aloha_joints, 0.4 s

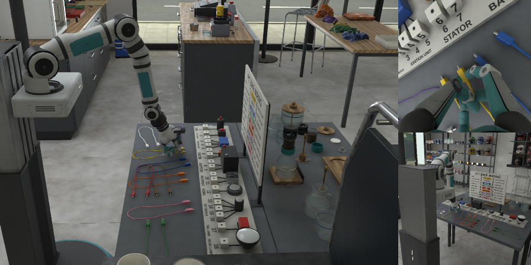R joints -25 67 103 -151 20 -10, 596 204 23, 49 5 -87, -87 -8 -50, 38, tips 0 28 99, 12 -3 142, 16 21 108, -16 21 108, -12 -2 142. Torso joints 861. Base. Camera 561 -1636 1022, 6 90 -44, 100 -6 2
[-0.436, 1.162, 1.793, -2.636, 0.350, -0.174, 0.24, 0.000, 0.028, 0.099, 0.012, -0.003, 0.142, 0.016, 0.021, 0.108, -0.016, 0.021, 0.108, -0.012, -0.002, 0.142, 0.861, 0.000, 0.000, 0.000]

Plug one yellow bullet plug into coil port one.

[-0.473, 0.964, 1.913, -2.272, 0.310, -0.216, 0.24, 0.000, 0.028, 0.100, 0.000, -0.002, 0.135, 0.016, 0.022, 0.109, -0.016, 0.022, 0.109, 0.000, -0.002, 0.136, 0.861, 0.000, 0.000, 0.000]
